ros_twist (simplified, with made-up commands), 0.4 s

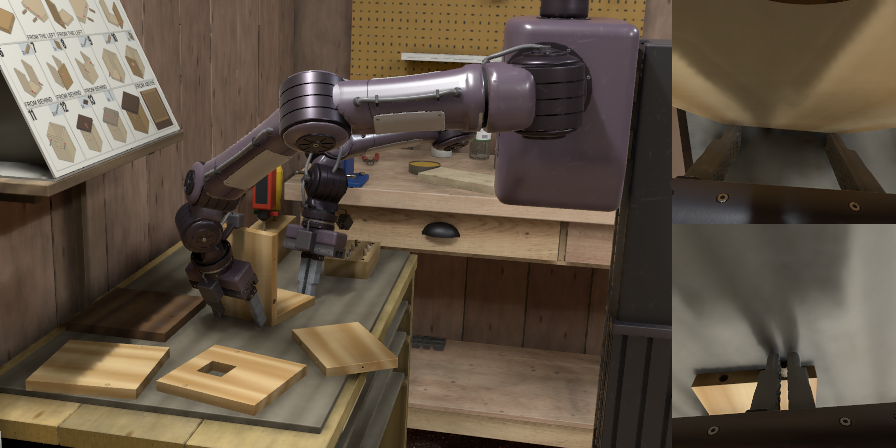R 481 -130 27, 9 29 -95, -95 31 0, 6. L 563 21 29, -16 -47 -87, -95 32 0, 80. Base. Camera 80 1446 595, 21 -94 -26, -98 -22 2

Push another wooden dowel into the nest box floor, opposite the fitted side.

right_twist: {linear: {x: -0.001, y: -0.001, z: 0.000}, angular: {x: 0.00, y: 0.00, z: 0.00}}
right_gripper: {position: 0.021}
left_twist: {linear: {x: 0.000, y: 0.003, z: 0.000}, angular: {x: 0.00, y: 0.00, z: 0.00}}
left_gripper: {position: 0.080}
cmd_vel: {linear: {x: 0.000, y: 0.000}, angular: {z: 0.000}}
